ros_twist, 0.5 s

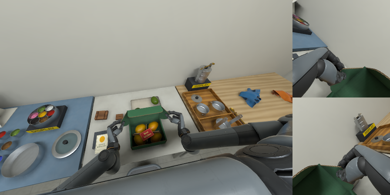R 418 -208 205, 72 64 -27, 66 -75 1, 0, tips 17 38 123, 24 52 125, 6 52 123, -13 40 58. L 411 92 203, 74 -62 -27, -64 -77 0, 0, tips 17 -39 123, 24 -52 125, 6 -53 124, -13 -41 58. Base. Camera 125 -13 771, 62 -11 -77, -17 -98 0

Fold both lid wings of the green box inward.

right_twist: {linear: {x: -0.023, y: 0.039, z: -0.001}, angular: {x: 0.00, y: 0.00, z: -0.20}}
right_gripper: {position: 0.000}
right_thumb: {thumb_x: 0.000, thumb_y: 0.002, thumb_z: -0.001}
right_index: {index_x: 0.000, index_y: 0.000, index_z: 0.000}
right_middle: {middle_x: 0.000, middle_y: 0.005, middle_z: 0.002}
right_ring: {ring_x: 0.000, ring_y: 0.003, ring_z: -0.004}
left_twist: {linear: {x: -0.020, y: -0.041, z: 0.002}, angular: {x: -0.01, y: 0.00, z: 0.20}}
left_gripper: {position: 0.000}
left_thumb: {thumb_x: 0.000, thumb_y: 0.000, thumb_z: 0.000}
left_index: {index_x: 0.000, index_y: 0.000, index_z: 0.000}
left_middle: {middle_x: 0.000, middle_y: -0.003, middle_z: 0.001}
left_ring: {ring_x: 0.000, ring_y: -0.004, ring_z: -0.005}
cmd_vel: {linear: {x: 0.000, y: 0.000}, angular: {z: 0.000}}
